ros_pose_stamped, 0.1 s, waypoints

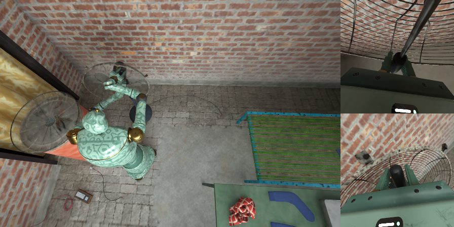R 650 -65 1291, 91 -34 -25, -42 -79 -44, 40. L 655 -41 1258, 73 -23 64, -11 89 44, 26. Base. Camera -260 -539 2359, 40 3 -91, -1 -100 -4
right_pose: {position: {x: 0.6501, y: -0.0655, z: 1.2907}, orientation: {x: -0.723, y: 0.319, z: -0.612, w: 0.037}}
right_gripper: {position: 0.0403}
left_pose: {position: {x: 0.6550, y: -0.0406, z: 1.2577}, orientation: {x: 0.186, y: 0.380, z: 0.140, w: 0.895}}
left_gripper: {position: 0.0264}
base: {forward: 0.0000, left: 0.0000, turn_left: 0.000}

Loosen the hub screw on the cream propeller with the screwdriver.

right_pose: {position: {x: 0.6496, y: -0.0675, z: 1.2932}, orientation: {x: -0.682, y: 0.328, z: -0.653, w: 0.010}}
left_pose: {position: {x: 0.6552, y: -0.0431, z: 1.2555}, orientation: {x: 0.258, y: 0.411, z: 0.016, w: 0.874}}
left_gripper: {position: 0.0000}
